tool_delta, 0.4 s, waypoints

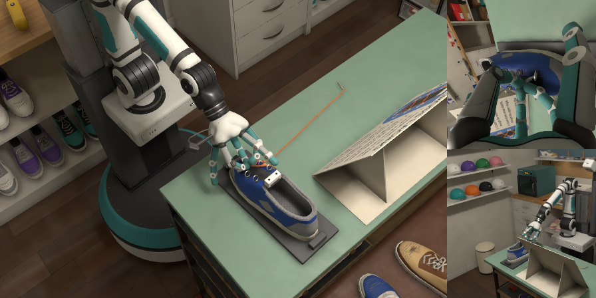R -21 1011 661, 44 69 -57, 45 38 81, 3, tips 0 -8 134, 96 -31 141, 7 9 135, -6 7 134, -100 -32 140. Base. Camera 1114, -7 81 58, 100 8 0

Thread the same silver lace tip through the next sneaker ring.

R511500502503509505497t500504497i500500500m496495496r503496496l503501501 B500500500
